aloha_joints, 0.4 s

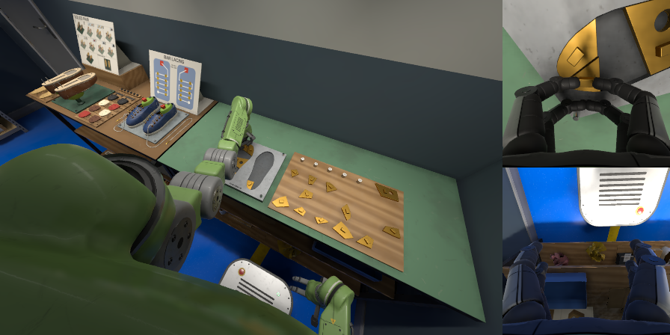R joints -5 -47 12 118 149 100 64, 189 -188 686, 0 0 -100, 0 100 0, 126, tips 18 -74 147, 18 74 147, -18 74 147, -18 -74 147. L joints 16 47 4 47 140 117 100, 649 366 842, 3 3 -100, -91 42 -1, 14, tips 18 15 130, 18 -16 130, -18 -6 129, -18 6 129. Torso joints 698. Base. Head 27 54. Camera 97 34 1535, 52 26 -82, 46 -89 0
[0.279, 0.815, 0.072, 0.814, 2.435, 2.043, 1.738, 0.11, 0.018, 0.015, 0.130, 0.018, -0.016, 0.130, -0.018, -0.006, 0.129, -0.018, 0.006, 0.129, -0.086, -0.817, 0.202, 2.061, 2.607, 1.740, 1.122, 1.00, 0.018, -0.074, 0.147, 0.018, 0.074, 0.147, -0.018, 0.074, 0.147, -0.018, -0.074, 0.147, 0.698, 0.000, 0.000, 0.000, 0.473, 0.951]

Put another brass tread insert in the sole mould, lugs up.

[0.277, 0.830, 0.059, 0.796, 2.449, 2.018, 1.745, 0.00, 0.018, 0.006, 0.125, 0.018, -0.001, 0.122, -0.018, 0.006, 0.122, -0.018, -0.006, 0.122, -0.086, -0.816, 0.202, 2.061, 2.607, 1.740, 1.121, 1.00, 0.018, -0.074, 0.147, 0.018, 0.074, 0.147, -0.018, 0.074, 0.147, -0.018, -0.074, 0.147, 0.698, 0.000, 0.000, 0.000, 0.473, 0.951]
